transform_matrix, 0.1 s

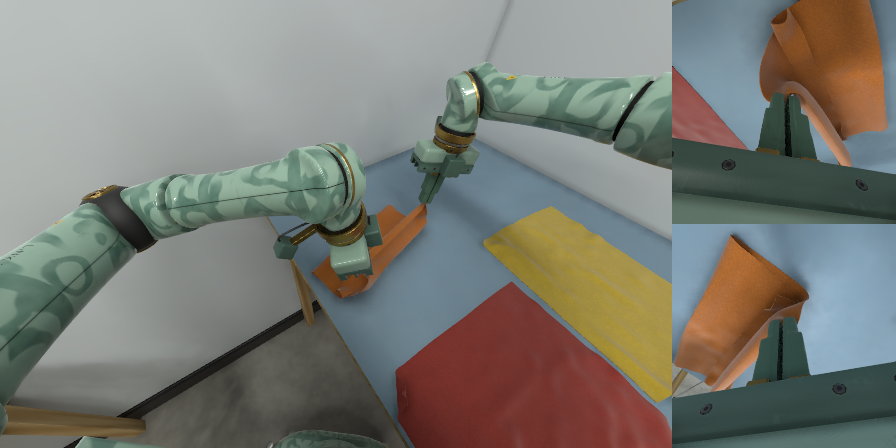R 602 -151 916, -12 11 -99, 21 -97 -13, 2. L 412 -15 919, 12 -28 -95, 98 17 8, 2. Base. Head 6 49. Camera 179 8 1288, 66 6 -75, 10 -100 0
right matrix: 0.969 0.214 -0.124 0.602 0.227 -0.968 0.108 -0.151 -0.097 -0.133 -0.986 0.916; gripper: 0.002
left matrix: -0.144 0.982 0.123 0.412 0.945 0.174 -0.278 -0.015 -0.294 0.076 -0.953 0.919; gripper: 0.002
base: 0.000 0.000 0.000
head: 0.098 0.850

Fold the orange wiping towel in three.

right matrix: 0.990 0.056 -0.132 0.604 0.070 -0.993 0.100 -0.150 -0.125 -0.108 -0.986 0.916; gripper: 0.000
left matrix: -0.297 0.948 0.116 0.414 0.905 0.318 -0.282 -0.014 -0.304 0.021 -0.952 0.918; gripper: 0.000
head: 0.099 0.849
